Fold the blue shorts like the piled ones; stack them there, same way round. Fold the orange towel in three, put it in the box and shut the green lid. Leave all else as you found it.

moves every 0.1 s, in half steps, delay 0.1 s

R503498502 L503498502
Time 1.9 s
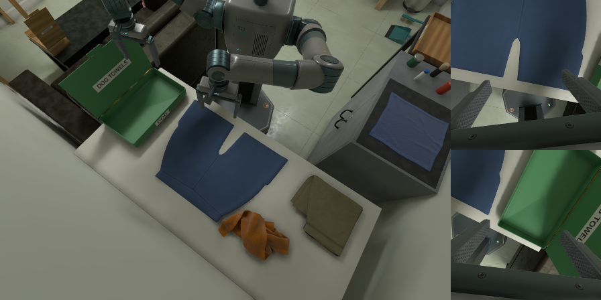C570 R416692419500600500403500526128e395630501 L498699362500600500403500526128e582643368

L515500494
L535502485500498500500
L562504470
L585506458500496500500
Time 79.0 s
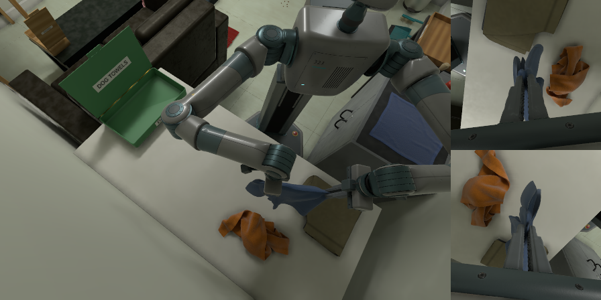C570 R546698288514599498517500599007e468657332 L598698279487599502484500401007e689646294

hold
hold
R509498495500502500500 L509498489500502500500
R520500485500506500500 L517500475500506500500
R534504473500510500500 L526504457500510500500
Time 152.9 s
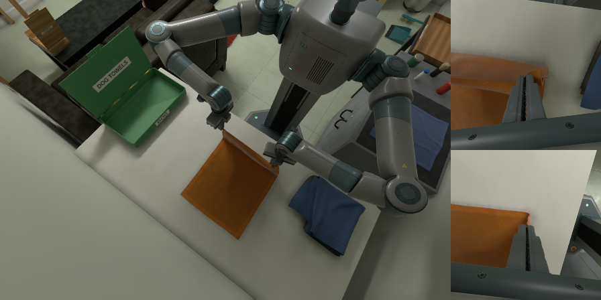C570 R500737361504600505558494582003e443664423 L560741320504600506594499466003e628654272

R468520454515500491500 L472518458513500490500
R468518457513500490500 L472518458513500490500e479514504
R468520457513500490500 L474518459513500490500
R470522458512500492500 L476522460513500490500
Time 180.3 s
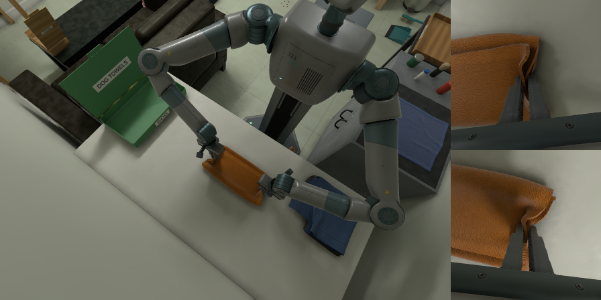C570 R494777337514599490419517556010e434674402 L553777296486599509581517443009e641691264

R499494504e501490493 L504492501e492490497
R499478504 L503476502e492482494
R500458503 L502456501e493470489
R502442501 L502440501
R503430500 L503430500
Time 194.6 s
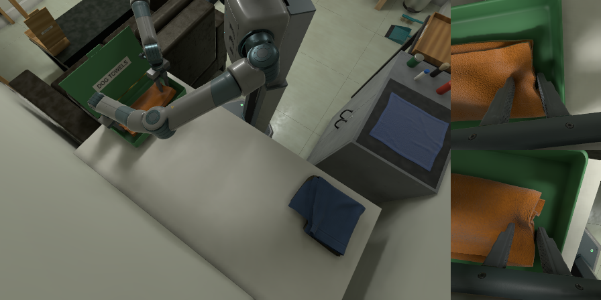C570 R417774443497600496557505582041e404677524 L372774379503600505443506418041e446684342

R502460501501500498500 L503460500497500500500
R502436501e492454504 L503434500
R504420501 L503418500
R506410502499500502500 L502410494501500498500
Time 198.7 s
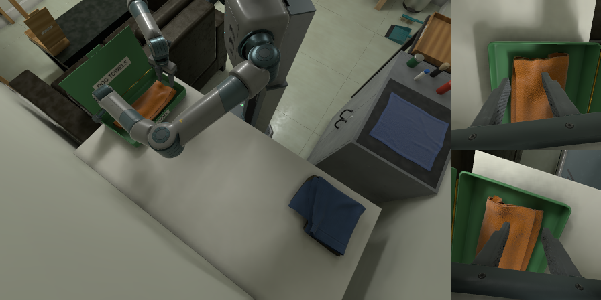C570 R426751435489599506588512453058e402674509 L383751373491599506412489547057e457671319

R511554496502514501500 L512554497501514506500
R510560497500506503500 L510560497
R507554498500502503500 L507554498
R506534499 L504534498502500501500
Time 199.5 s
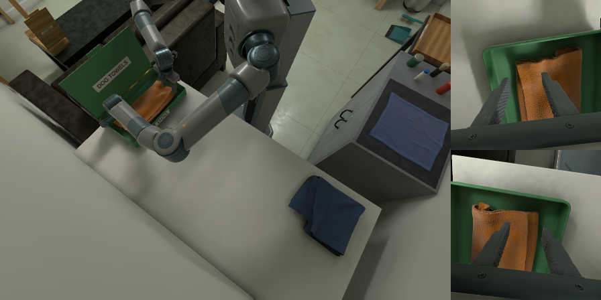C570 R428763434489599508581514443058e404683505 L385763372489599508419486557057e460677317

hold
hold
hold
R500498503
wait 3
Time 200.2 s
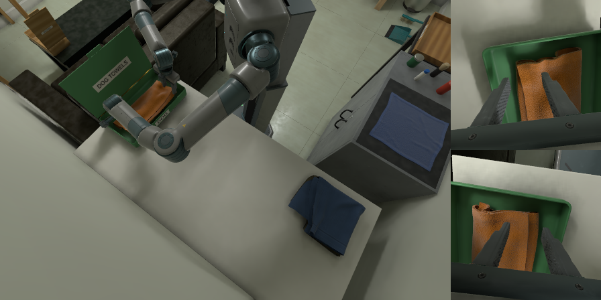C570 R428763434489599508581514443058e404683506 L385763372489599508419486557057e460677317

R502506501 L503506502
R502514501 L503514502
R502524501 L502524504
R500532500 L502530504
R500536500 L502534504
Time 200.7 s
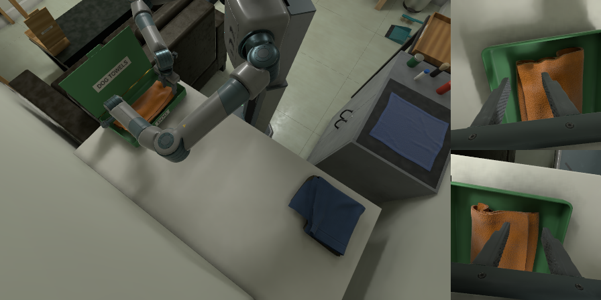C570 R428765434489599508581514443058e404684506 L385765373489599508419486557057e460679318

R502538501 L502536504
R502534501 L502534504
R502530501 L503530502
R502524501 L503526502
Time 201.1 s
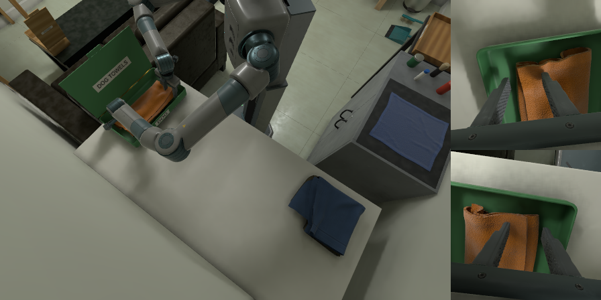C570 R428772434489599508581514443058e405688506 L385771373489599509419486557057e460682319

R502520501 L503520502
hold
hold
hold
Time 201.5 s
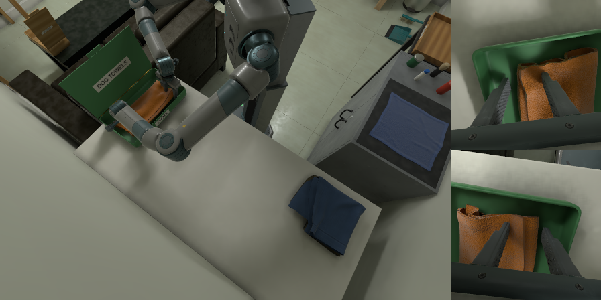C570 R428775434489599508581514443058e406690506 L385775373489599508419486557057e460684320

hold
R500500503500500500497 L502500501500500500497
R498500503 L500500503
R496500505500500500497e498492503 L496500505500500500497
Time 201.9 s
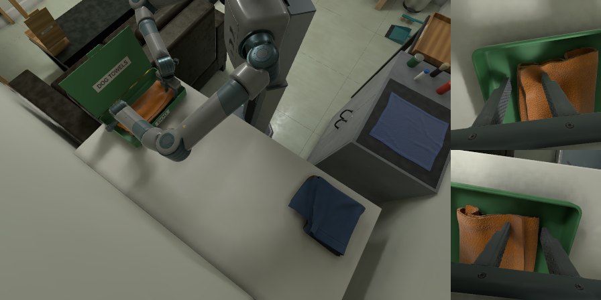C570 R428775434489599508581514443055e406691506 L385775373488599509419486557054e460684320

R495500506 L495498506
R492500507500500500497 L493498509498500499497
R490498510 L491498508
R490498510500500500497 L490498510500500500497
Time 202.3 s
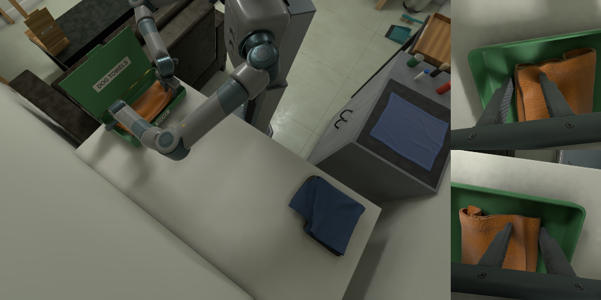C570 R427776435489599508581514443049e406689506 L384776374489599508419486557049e459684321

R490498510 L490496510
R492498507500500500497 L491496508500500500497
R492498507 L492496507
R495498506500500500497 L496496505499500502497
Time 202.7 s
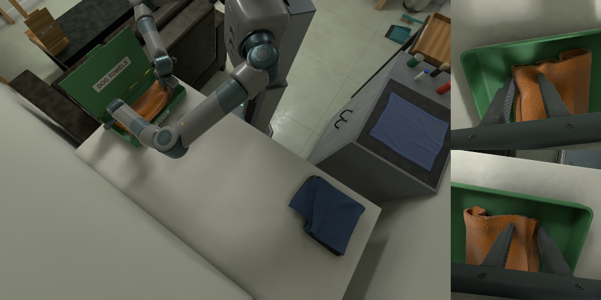C570 R425775436489599508581514443043e405689508 L383775375489599508419486557043e458684323

L496496505
R500498503500500500497 L500496503499500502497
L500498503500500500500
R502498501500500500497 L502498501500500500497
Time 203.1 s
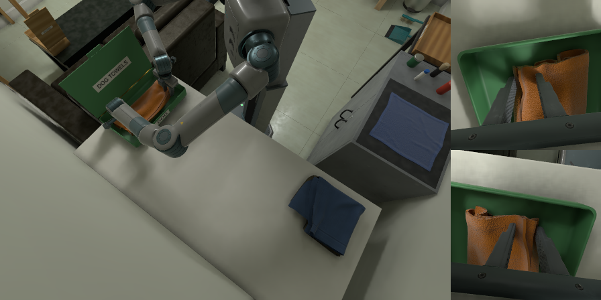C570 R424775436489599508581514443037e405688509 L382775376488599508419486557037e457684324

hold
R502498501500500500497 L502498501500500500497
hold
R502500501500500500497 L502498501500500500497
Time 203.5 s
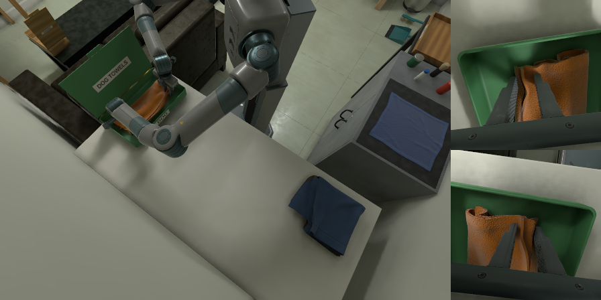C570 R424775436489599508581514443032e405688509 L382775376489599508419486557031e457684324

hold
R500500503500500500497 L502500501500500500497
R500500503500500500490 L502500501500500500490
R500500503500500500490 L500500503500500500490
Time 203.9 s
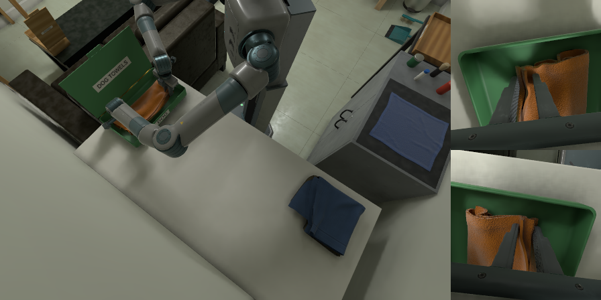C570 R424775436489599508581514443020e405688509 L382775376489599508419486557019e457684324

R502500501500500500490 L500500503502500501491
R503500500500500500491 L502500501502500501492
R503500500500500500493 L502500501500500500494
R503500500500500500494 L503502502500500500495
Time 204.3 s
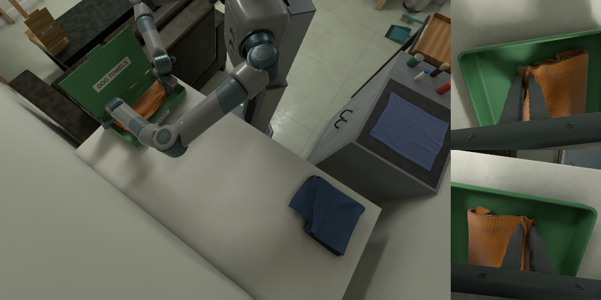C570 R424775437489599508581514443010e405688509 L382774376488599508419486557008e457684324

R503500500500500500495
R504500501500500500495
R504500501500500500495
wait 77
R503488500 L504492501
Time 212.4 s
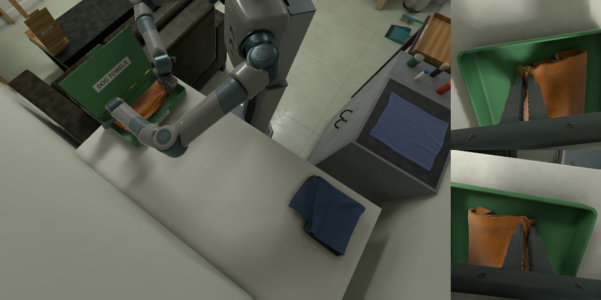C570 R424775437489599508581514443009e405688509 L381774376488599508419486557007e457684324

R502472501 L503476500
R499454502 L500458503e490472500
R496442505 L498444503e491468498
R492436507 L492434507e489466501
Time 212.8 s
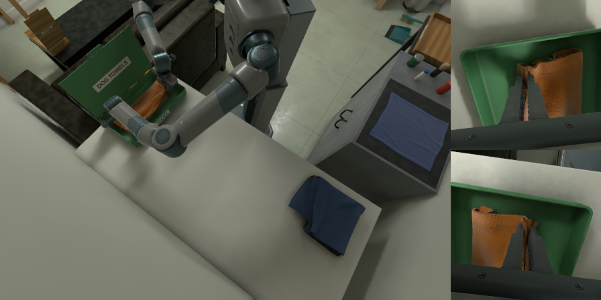C570 R424770437489599508581514443009e405686510 L381770376489599508419486557007e457682323

R490434510500500500500 L491434508e485466506
R486436512498500499500 L486436512498500499500e482466513
R482438513497500498500 L483436515497500498500
R479438517498500496500 L478438518498500496500
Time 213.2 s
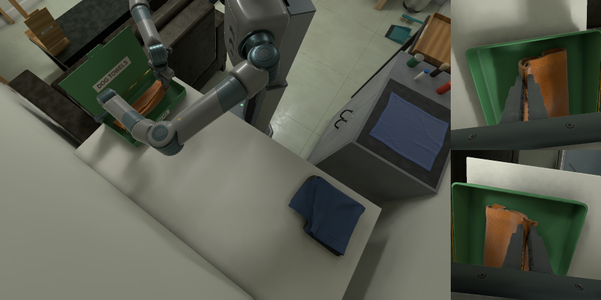C570 R422760438489599507581513443009e403680512 L379760377489599508419487557007e455676323

R477440520498500496500 L475438521498500496500
R471442523498500496500 L471440523498500496500
R470444525498500496500 L470442522497500498500
R467446525498500496500 L470446525497500498500
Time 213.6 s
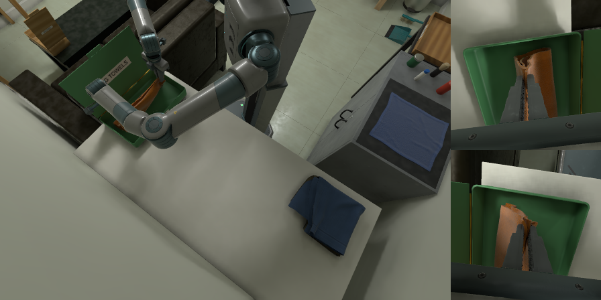C570 R417750441492599506581510443009e403673518 L375750381492599507419489557007e451670327

R467450525498500496500 L467448525495500496500
R464452525495500496500e505464545 L466452527
R463454527495500496500 L464454530497500495500
R465460528497500495500 L463458527495500496500
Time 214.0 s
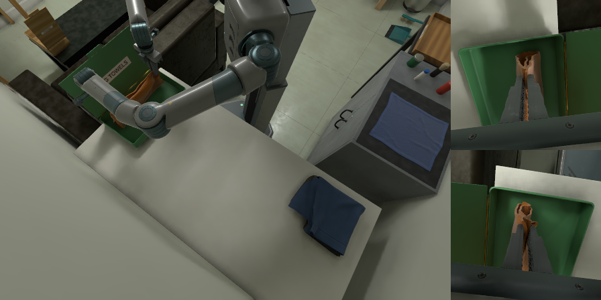C570 R411742446494600504582507443009e403667525 L369742385494600504418492557007e445666335

R466464527497500495500 L466464527495500496500
R473472522 L473472522497500498500
R478478515497500498500 L479478517
R487486510 L490486510498500499500
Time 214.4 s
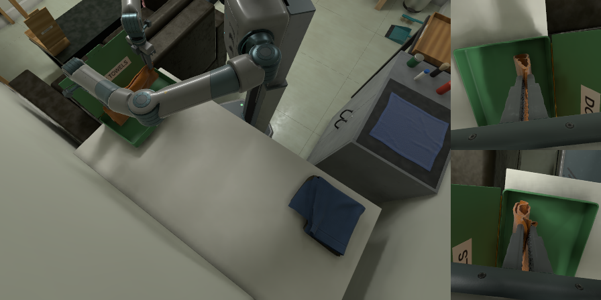C570 R405737450497600503582504443009e404663532 L363737389496600502418496557007e440662345

hold
hold
L501498498
hold
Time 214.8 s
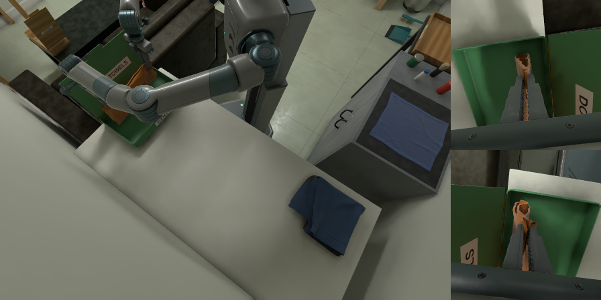C570 R404736451497600502582504443009e405662534 L362736390497600502418496557007e439661348

hold
hold
hold
R504498498
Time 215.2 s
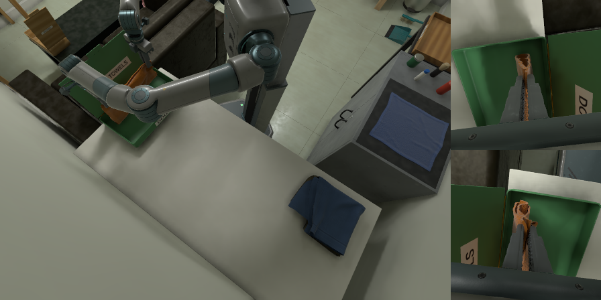C570 R404736451497600502582504443009e405662534 L362736390497600502418496557007e439661348

hold
R505498497
hold
hold
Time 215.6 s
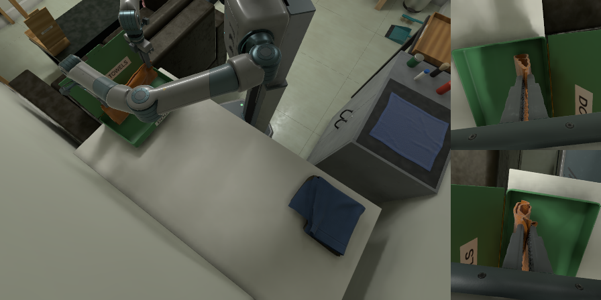C570 R404736451497600502582504443009e405662534 L362736390497600502418496557007e439661348

hold
hold
hold
hold
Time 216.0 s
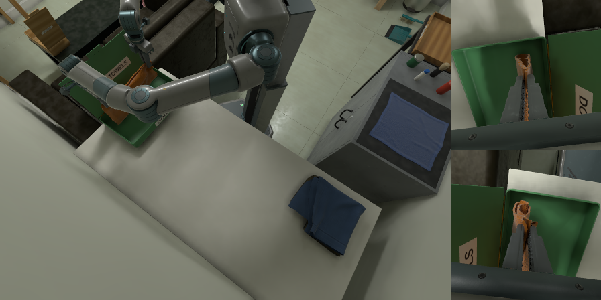C570 R404736450497600502582504443009e405662534 L362736390497600502418496557007e439661348

hold
hold
hold
hold
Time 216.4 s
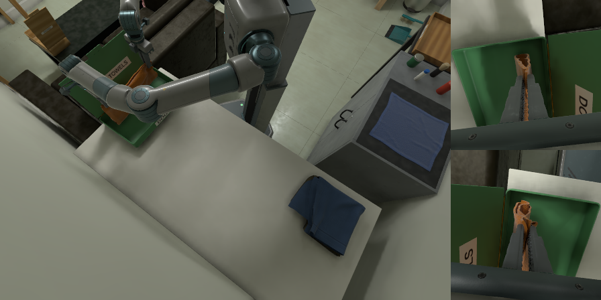C570 R404736450497600502582504443009e405662534 L362736390497600502418496557007e439661348

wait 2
R500502500503500502500 L502502501503500502500
R498508503505500507500 L500508503505500507500
R496516505508500512500 L498518503508500512500
R496524502510500516500 L498524503512500517500
